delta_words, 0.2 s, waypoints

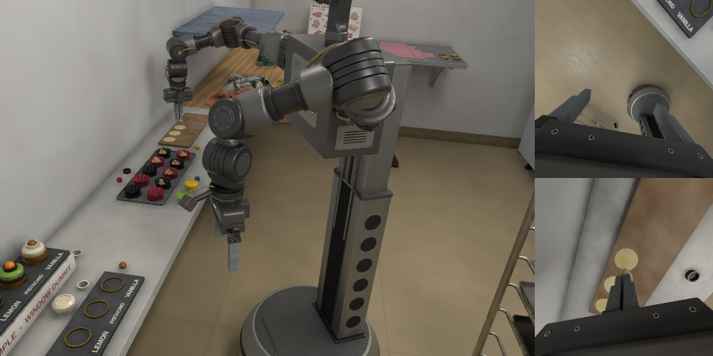R -335 723 1863, 0 100 0, 88 0 47, 2. L -53 599 798, 0 100 0, -31 0 95, 110. Base. Camera 1644, 3 47 88, 100 -6 0

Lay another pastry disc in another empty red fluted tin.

R left 5 down 1 near 57 tipaway 0 open 2 L right 0 B500500500
